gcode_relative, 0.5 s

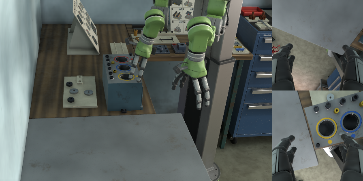R 406 94 204, 20 -15 -97, -59 -81 0, 123, tips 18 -68 147, 18 71 147, -18 70 147, -18 -71 147. L 417 480 291, 0 0 -100, 0 -100 0, 126, tips 18 74 147, 18 -74 147, -18 -74 147, -18 74 147. Base. Camera 1255 1392 1017, -47 -72 -51, -85 52 6

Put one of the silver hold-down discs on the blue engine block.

T1 G91 G1 X32.1 Y-31.2 Z16.6 A1.0 B1.6 C-2.2 S89.5
T1 M100 (thumb) 0.1 7.4 0.5
T1 M100 (index) 0.0 -17.2 0.2
T1 M100 (middle) 0.0 -16.6 0.2
T1 M100 (ring) 0.0 16.6 0.3
